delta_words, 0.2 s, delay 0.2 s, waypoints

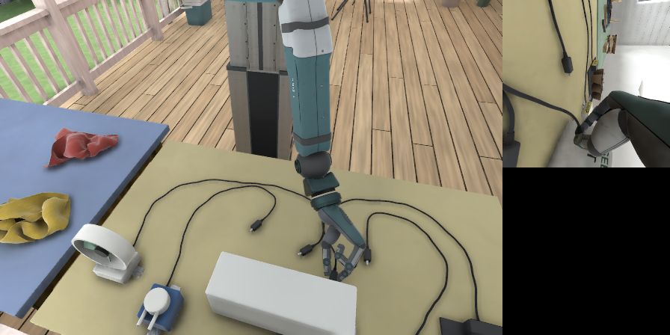R 147 591 260, -35 65 -67, 87 -4 -49, 2, tips 16 35 124, 16 60 125, 7 45 63. Camera 646, -3 72 70, 100 5 0

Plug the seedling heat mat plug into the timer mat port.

R left 1 near 2 tipaway 2 ccw 2 tipleft 4 close 2t502522491i505477490m500500500
